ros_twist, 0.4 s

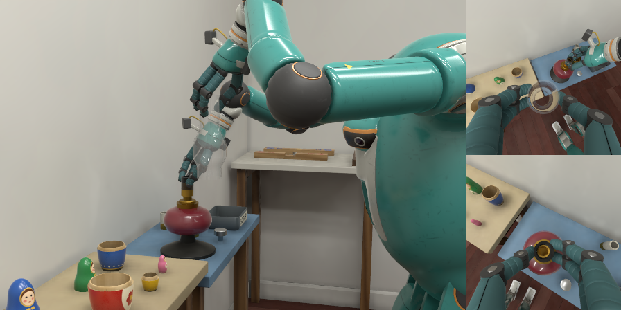R 546 -80 183, 46 21 -87, 42 -91 0, 21, tips 0 -20 145, 12 18 146, -12 18 147. L 460 116 372, 45 -29 -84, -54 -84 0, 34, tips 0 26 145, 12 -24 146, -12 -26 146. Base. Camera 286 1242 441, 11 -98 -15, -99 -11 0

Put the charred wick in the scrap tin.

right_twist: {linear: {x: 0.000, y: 0.002, z: 0.051}, angular: {x: 0.00, y: 0.00, z: 0.00}}
right_gripper: {position: 0.006}
right_thumb: {thumb_x: 0.000, thumb_y: 0.000, thumb_z: 0.000}
right_index: {index_x: 0.000, index_y: 0.000, index_z: 0.000}
right_middle: {middle_x: 0.000, middle_y: 0.000, middle_z: 0.000}
left_twist: {linear: {x: 0.000, y: 0.000, z: 0.000}, angular: {x: 0.00, y: 0.00, z: 0.00}}
left_gripper: {position: 0.020}
left_thumb: {thumb_x: 0.000, thumb_y: 0.000, thumb_z: 0.000}
left_index: {index_x: 0.000, index_y: 0.000, index_z: 0.000}
left_middle: {middle_x: 0.000, middle_y: 0.000, middle_z: 0.000}
cmd_vel: {linear: {x: 0.000, y: 0.000}, angular: {z: 0.000}}
